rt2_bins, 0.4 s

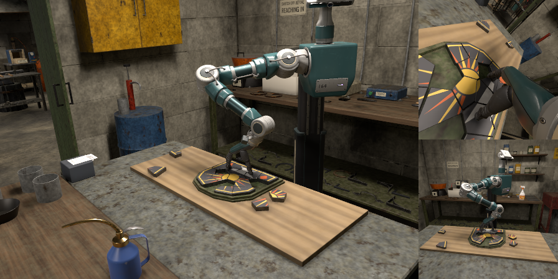R 243 -401 60, -1 1 -100, -64 -77 0, 93, tips 15 -7 125, 24 102 126, 6 99 126, -10 41 64, -22 39 56. Base. Camera 1536 -539 636, -95 2 -32, 4 100 -6

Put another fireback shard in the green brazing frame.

0 144 131 141 127 127 140 13 128 128 128 128 127 128 128 128 128 128 127 129 129 128 129 128 128 128
